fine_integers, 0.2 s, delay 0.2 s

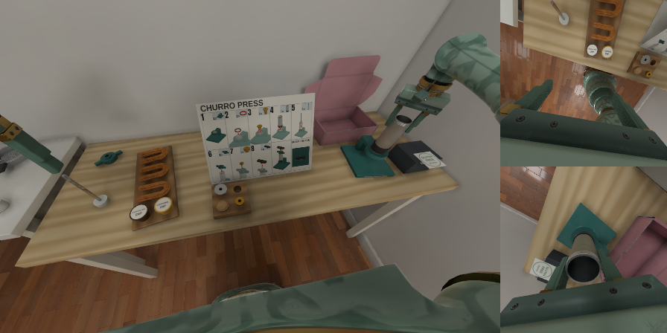R 509 -602 1007, 0 0 -100, 74 67 0, 51. L 362 329 1158, 0 0 -100, 7 -100 0, 110. Base. Camera 141 -14 1367, 61 -11 -78, -18 -98 0
50907,-60194,100707,-12739,-28678,-20,5130,36162,32932,115844,31386,1044,-44,11000,0,0,0

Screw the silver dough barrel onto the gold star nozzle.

50937,-60282,100642,-23834,-20476,86,4302,36194,32916,115845,31388,1043,-44,11000,12,19,3
